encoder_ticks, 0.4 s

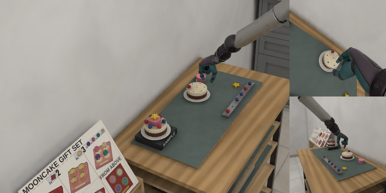R joints 10 46 20 88 -39 12 25, 673 67 119, 1 -1 -100, 98 18 1, 13, tips 15 27 124, 15 67 126, 7 42 73, -10 40 65, -22 40 58. Torso joints 699. Camera -393 1334 1191, 63 -52 -57, -68 -73 -8
2161,2571,2273,3054,1602,2190,2331,13,15,27,124,15,67,126,7,42,73,-10,40,65,-22,40,58,699

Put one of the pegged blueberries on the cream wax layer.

2190,2508,2195,3266,1583,2013,2319,13,15,27,124,14,67,126,7,43,73,-10,40,66,-22,40,59,699
